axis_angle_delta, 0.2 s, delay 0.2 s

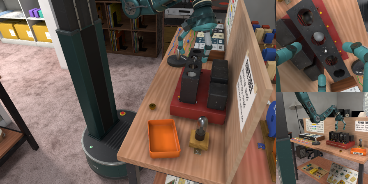R 533 -33 219, 0 0 -100, -68 73 0, 93, tips 0 -55 153, 47 27 153, -47 27 153. Camera 712 -711 558, -45 65 -61, 85 53 -6

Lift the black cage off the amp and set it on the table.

position: 0.6 0.7 -1.1; rotation: 0.04 -0.52 -0.85 0.8; gripper: 9.3; thumb: 0.0 0.0 0.0; index: 0.0 0.0 0.0; middle: 0.0 0.0 0.0
